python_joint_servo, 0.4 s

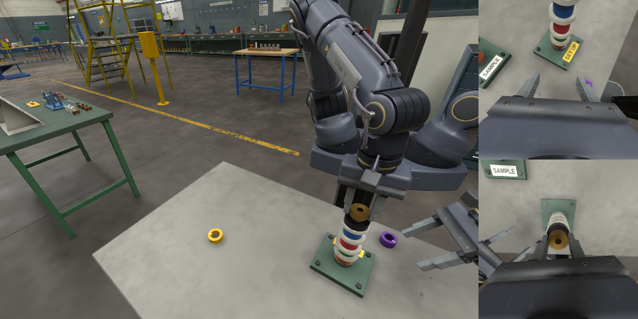R joints -11 36 12 93 -29 62 -135, 479 -95 197, 0 0 -100, -15 -99 0, 38. L joints 44 66 62 112 115 -35 -32, 453 43 98, 12 -66 -74, -98 -18 0, 74. Torso joints 526. Base. Camera 874 -189 561, -76 -35 -55, -38 92 -6
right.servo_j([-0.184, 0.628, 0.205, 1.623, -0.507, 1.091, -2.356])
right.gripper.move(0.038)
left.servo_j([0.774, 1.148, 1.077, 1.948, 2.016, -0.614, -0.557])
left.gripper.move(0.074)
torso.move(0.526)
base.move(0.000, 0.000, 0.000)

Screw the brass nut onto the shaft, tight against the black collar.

right.servo_j([-0.352, 0.617, -0.034, 1.627, -0.358, 1.041, -1.487])
right.gripper.move(0.032)
left.servo_j([0.774, 1.147, 1.078, 1.948, 2.017, -0.615, -0.558])
